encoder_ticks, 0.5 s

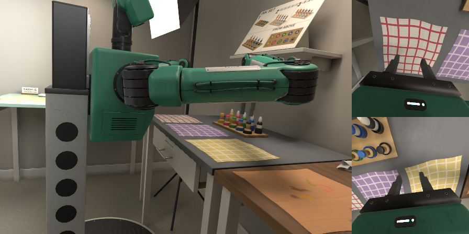R joints 97 34 -81 101 98 -102 74, 569 -128 925, 0 0 -100, -10 -100 0, 49. L joints 100 69 -84 113 100 -103 39, 500 374 920, 0 0 -100, -10 -99 0, 59. Torso joints 453. Base. Camera -102 -867 1040, 41 89 -17, 91 -41 8
3155,2432,1127,3193,3166,890,2886,49,3190,2835,1096,3336,3184,877,2495,59,453,0,0,2048

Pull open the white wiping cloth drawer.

3154,2431,1127,3191,3165,890,2884,49,3189,2835,1095,3334,3183,878,2494,59,453,-125,28,2028
